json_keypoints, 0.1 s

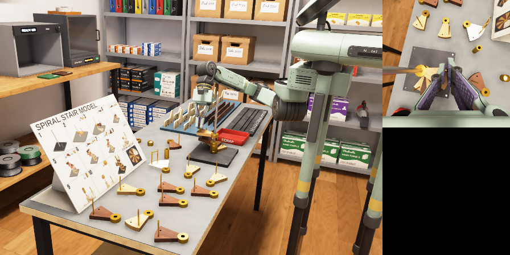R 562 107 137, -15 47 -87, 96 28 -2, 3. Base. Camera -26 1309 604, 44 -83 -34, -88 -48 4
{"arm": {"points": [580.6, 50.4, 241.1, 551.3, 103.9, 137.2, 573.6, 110.4, 136.8]}, "base": [0.0, 0.0, 0.000]}

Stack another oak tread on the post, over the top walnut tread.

{"arm": {"points": [579.8, 49.9, 224.7, 552.0, 103.8, 120.7, 571.3, 109.4, 120.4]}}
